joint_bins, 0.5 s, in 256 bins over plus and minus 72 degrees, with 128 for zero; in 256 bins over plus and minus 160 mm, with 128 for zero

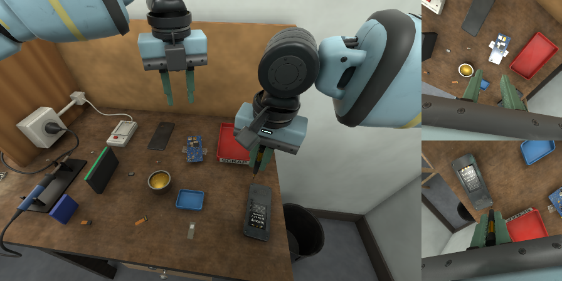R joints 138 22 -93 101 102 -89 95, 489 -55 103, 0 0 -100, 29 96 0, 12. L joints 143 25 -88 82 104 -101 79, 567 122 196, 0 0 -100, 35 -94 0, 32. Torso joints 266. Base. Head 8 45. Camera 236 11 409, 70 10 -71, 14 -99 0

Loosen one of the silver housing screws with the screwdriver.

132 128 122 128 131 133 225 0 128 128 128 128 128 128 128 75 130 128 128 128 128 128
